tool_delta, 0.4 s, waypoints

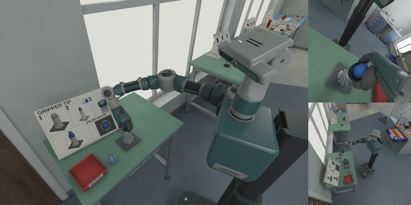R -154 706 645, 0 100 0, 68 0 -73, 49, tips 13 11 124, 24 77 125, 6 74 125, -10 40 62, -21 40 56. Base. Camera 844, 1 63 78, 100 -1 0

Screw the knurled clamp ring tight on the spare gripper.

R500497499500500610485t506524496i499487498m500489497r500500496l500500497 B500500500
